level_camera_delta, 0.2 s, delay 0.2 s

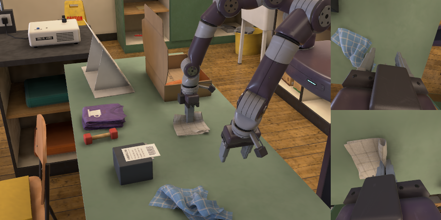R 89 792 1431, 0 100 0, -26 0 97, 7. L 195 673 992, -9 93 36, 97 0 25, 59. Base. Camera 815, 0 47 89, 100 1 0

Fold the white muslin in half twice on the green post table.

R501502507500500500540 L500500500 B500500500
